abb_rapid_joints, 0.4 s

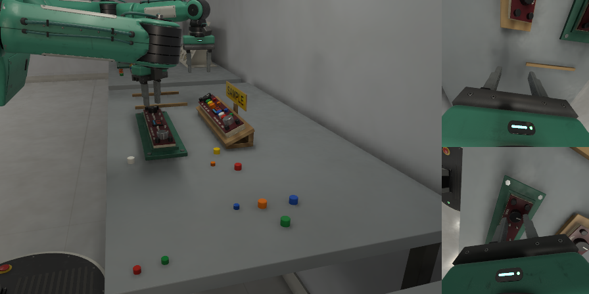R joints 82 -4 -92 87 -98 88 -31, 482 167 871, 0 0 -100, 84 54 0, 35. L joints 85 45 -82 83 86 -94 -56, 677 311 944, 0 0 -100, -100 7 0, 60. Torso joints 593. Base. Camera 374 -1029 1179, 26 89 -37, 96 -28 0
T_ROB_R: MoveAbsJ [81.9,-3.6,-91.8,87.3,-98.5,88.4,-31.3], vmax, fine, tool0;
T_ROB_R: g_MoveTo 34.7;
T_ROB_L: MoveAbsJ [85.3,44.8,-82.1,82.8,85.6,-94.0,-56.2], vmax, fine, tool0;
T_ROB_L: g_MoveTo 59.7;
Set_torso [592.5];
Set_base [0.0,0.0,0.0];

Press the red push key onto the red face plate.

T_ROB_R: MoveAbsJ [82.4,5.5,-91.4,95.0,-97.6,88.5,-32.3], vmax, fine, tool0;
